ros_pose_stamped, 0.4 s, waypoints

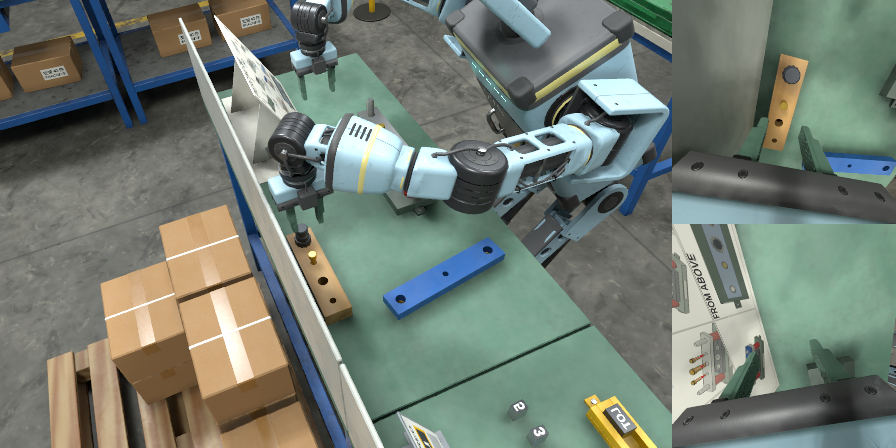R 499 -302 973, -1 0 -100, -99 -11 1, 70. L 650 193 1019, 0 0 -100, -99 -12 0, 43. Base. Camera 744 922 1811, -14 -66 -74, -96 28 -7
right_pose: {position: {x: 0.4987, y: -0.3020, z: 0.9731}, orientation: {x: 0.746, y: -0.666, z: -0.002, w: 0.004}}
right_gripper: {position: 0.0698}
left_pose: {position: {x: 0.6499, y: 0.1927, z: 1.0193}, orientation: {x: 0.747, y: -0.664, z: -0.001, w: 0.002}}
left_gripper: {position: 0.0429}
base: {forward: 0.0000, left: 0.0000, turn_left: 0.000}

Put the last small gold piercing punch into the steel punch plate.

right_pose: {position: {x: 0.4986, y: -0.3020, z: 0.9730}, orientation: {x: 0.746, y: -0.666, z: -0.002, w: 0.004}}
left_pose: {position: {x: 0.6504, y: 0.1926, z: 0.9530}, orientation: {x: 0.745, y: -0.667, z: 0.002, w: -0.001}}
base: {forward: -0.0001, left: 0.0000, turn_left: 0.000}
